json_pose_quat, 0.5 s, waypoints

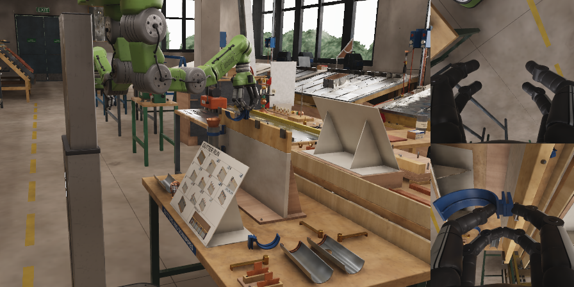R 544 -34 405, 9 -14 -99, 98 17 6, 20, tips 19 -16 145, 18 20 146, -18 5 141, -18 -4 141. L 31 589 345, 0 0 -100, -82 57 0, 66, tips 19 41 146, 18 -41 146, -18 -40 147, -18 41 147. Base. Camera -229 -1560 647, 37 90 -22, 93 -38 2
{"right": {"position": [0.544, -0.034, 0.405], "rotation": [0.078, 0.642, 0.762, -0.024], "gripper": 0.020, "thumb": [0.019, -0.016, 0.145], "index": [0.018, 0.020, 0.146], "middle": [-0.018, 0.005, 0.141], "ring": [-0.018, -0.004, 0.141]}, "left": {"position": [0.031, 0.589, 0.345], "rotation": [0.003, 0.463, -0.887, 0.000], "gripper": 0.066, "thumb": [0.019, 0.041, 0.146], "index": [0.018, -0.041, 0.146], "middle": [-0.018, -0.040, 0.147], "ring": [-0.018, 0.041, 0.147]}, "base": [0.000, 0.000, 0.000]}

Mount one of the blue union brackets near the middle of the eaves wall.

{"right": {"position": [0.571, -0.069, 0.424], "rotation": [0.089, 0.705, 0.702, -0.046], "gripper": 0.005, "thumb": [0.019, 0.020, 0.123], "index": [0.017, -0.034, 0.104], "middle": [-0.018, -0.029, 0.114], "ring": [-0.018, 0.030, 0.113]}, "left": {"position": [0.032, 0.589, 0.346], "gripper": 0.065}}
